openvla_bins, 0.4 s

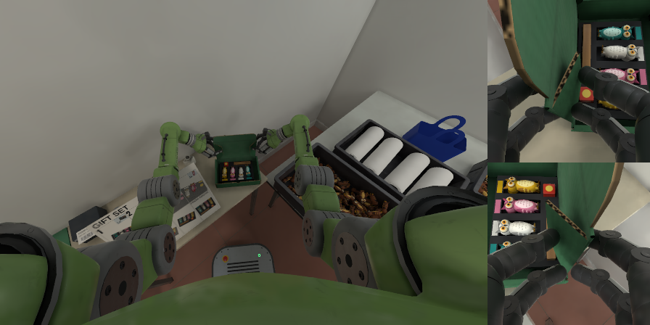R 67 -83 876, -71 32 63, -4 -91 42, 14, tips 18 -15 146, 18 15 147, -18 9 145, -18 -10 144. L -137 -68 868, 68 23 69, 11 90 -42, 12, tips 18 15 145, 18 -14 146, -18 -11 145, -18 10 144. Base. Head -5 58. Camera 1655, 0 -53 -85

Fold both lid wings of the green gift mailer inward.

132 132 125 128 128 128 117 128 105 127 128 150 128 128 146 129 128 110 129 125 133 124 128 128 128 124 128 152 129 128 108 129 128 106 130 128 147 130 128 128 128 128 128
